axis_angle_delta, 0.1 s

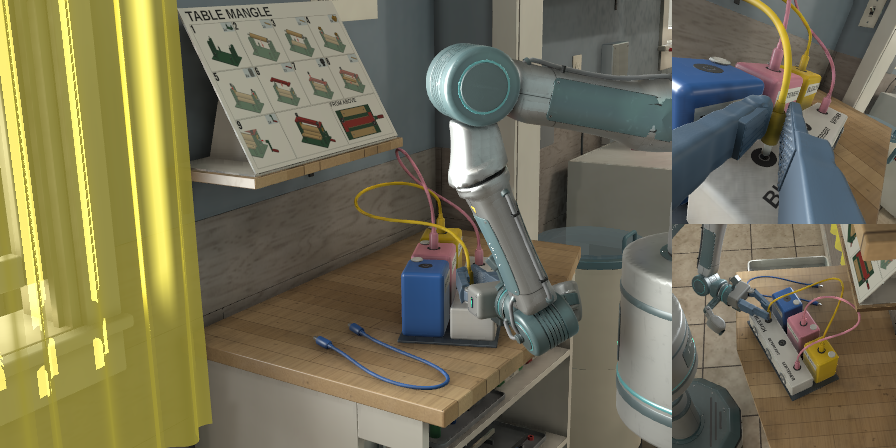R 422 50 107, 79 -62 0, -62 -79 1, 12. Base. Camera -259 1395 596, 57 -78 -25, -82 -58 -4

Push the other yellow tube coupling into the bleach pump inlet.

position: 0.0 0.0 -0.8; rotation: 0.78 0.63 -0.04 0.1; gripper: 0.0
base: 0.0 0.0 0.0
